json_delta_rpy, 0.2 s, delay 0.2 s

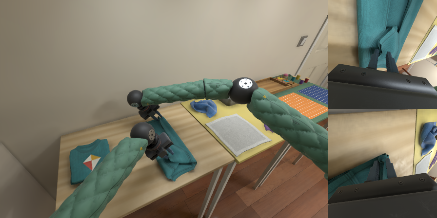R 944 -90 869, -15 -58 -80, -21 -78 60, 20. L 699 49 882, -13 -51 -85, -22 -82 52, 22. Base. Camera 384 352 1464, 61 -52 -60, -65 -76 1

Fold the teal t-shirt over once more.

{"right": {"position": {"x": 0.9, "y": 5.2, "z": -1.2}, "rotation": {"roll": 4.2, "pitch": -1.0, "yaw": 0.0}}, "left": {"position": {"x": 1.0, "y": 4.3, "z": -0.9}, "rotation": {"roll": 3.2, "pitch": -1.0, "yaw": 0.0}}}
